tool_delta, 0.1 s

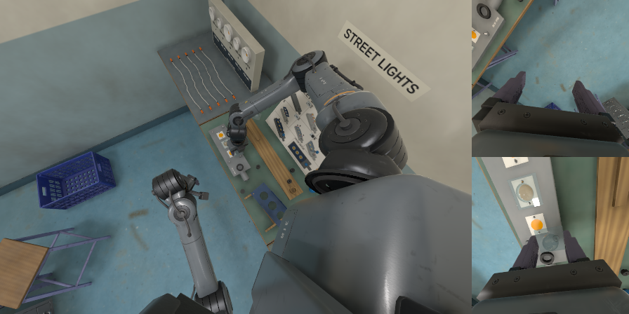R 9 844 350, 0 100 -1, 89 0 46, 51. L -184 669 90, 0 100 0, -42 0 -91, 94. Base. Camera 1724, 0 94 35, 100 0 0

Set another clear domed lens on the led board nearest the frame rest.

R520474512500500497495 L500500500 B500500500
